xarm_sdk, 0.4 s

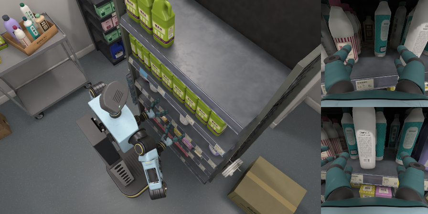R 357 -184 106, 99 12 0, 12 -99 1, 111, tips 19 -63 131, 19 63 131, -19 63 131, -19 -63 131. L 404 32 104, 99 -13 0, -13 -99 0, 99, tips 19 57 131, 19 -58 132, -19 -58 132, -19 58 131. Base. Camera -107 -642 1655, 28 38 -88, 77 -64 -3
right.set_servo_cartesian([356.8, -184.1, 106.3, 87.8, -89.6, 99.0])
right.set_gripper_position(842)
right.move_thumb(18.6, -63.4, 131.4)
right.move_index(18.6, 63.5, 130.9)
right.move_middle(-18.6, 63.4, 131.4)
right.move_ring(-18.6, -63.5, 131.2)
left.set_servo_cartesian([404.2, 32.2, 104.0, 8.1, -89.7, 164.7])
left.set_gripper_position(754)
left.move_thumb(18.6, 57.2, 131.1)
left.move_index(18.6, -58.0, 131.6)
left.move_middle(-18.6, -58.0, 131.6)
left.move_ring(-18.6, 58.0, 131.5)
base.move(0.0, 0.0, 0.0)

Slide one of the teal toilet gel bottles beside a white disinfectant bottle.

right.set_servo_cartesian([357.1, -184.2, 106.1, 84.0, -89.6, 102.8])
right.move_index(18.6, 62.7, 131.6)
right.move_middle(-18.6, 63.5, 131.8)
left.set_servo_cartesian([467.8, -1.1, 97.6, 87.7, -89.7, 82.5])
left.set_gripper_position(595)
left.move_thumb(18.6, 48.9, 131.1)
left.move_index(18.6, -48.7, 131.5)
left.move_middle(-18.6, -48.7, 131.5)
left.move_ring(-18.6, 48.8, 131.4)
base.move(-0.1, 0.0, 0.0)
